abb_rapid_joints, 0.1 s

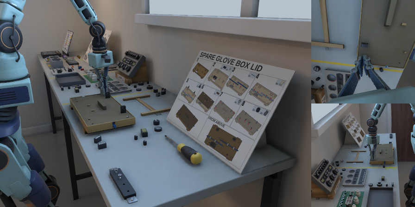R joints -38 30 -28 127 38 28 49, 409 106 58, 4 6 -100, -93 -36 -6, 4. Torso joints 418. Base. Camera 87 -1110 422, 41 85 -33, 90 -44 -1
MoveAbsJ [-38.5,30.2,-28.3,127.0,37.6,27.8,48.7], vmax, fine, tool0;
g_MoveTo 3.8;
Set_torso [417.6];
Set_base [0.0,0.0,0.0];

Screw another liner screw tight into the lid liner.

MoveAbsJ [-41.5,31.6,-31.7,126.9,41.0,28.7,61.0], vmax, fine, tool0;
g_MoveTo 7.1;
Set_base [-0.1,0.1,0.0];
